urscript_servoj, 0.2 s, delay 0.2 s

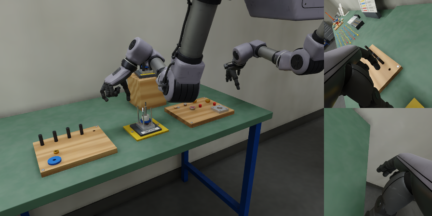R joints 20 0 75 163 55 -172, 612 -204 945, 4 -22 -97, 99 -12 7, 96, tips 15 -12 123, 26 105 124, 5 106 125, -16 106 122, -40 102 103. L joints 10 8 89 -29 -97 84, 449 433 1000, 0 0 -100, 0 -100 0, 51, tips 15 2 125, 24 -85 120, 5 -43 73, -11 -40 75, -27 -38 58. Torso joints 644. Base. Camera -515 511 1365, 88 -25 -40, -28 -96 -3
servoj([0.3483, 0.0005, 1.3082, 2.8411, 0.9682, -3.0066]) # right
rq_move(0) # right
set_thumb([0.015, -0.012, 0.123]) # right
set_index([0.026, 0.105, 0.124]) # right
set_middle([0.005, 0.106, 0.125]) # right
set_ring([-0.016, 0.106, 0.122]) # right
set_little([-0.040, 0.102, 0.103]) # right
servoj([0.1763, 0.1463, 1.5577, -0.5069, -1.6955, 1.4701]) # left
rq_move(120) # left
set_thumb([0.015, 0.002, 0.125]) # left
set_index([0.024, -0.085, 0.120]) # left
set_middle([0.005, -0.043, 0.073]) # left
set_ring([-0.011, -0.040, 0.075]) # left
set_little([-0.027, -0.038, 0.058]) # left
set_torso([0.644])
set_base([0.000, 0.000, 0.0000])

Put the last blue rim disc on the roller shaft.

rq_move(76) # left
set_thumb([0.015, 0.012, 0.123]) # left
set_index([0.025, -0.098, 0.126]) # left
set_middle([0.005, -0.043, 0.074]) # left
set_ring([-0.011, -0.040, 0.067]) # left
set_little([-0.027, -0.037, 0.059]) # left
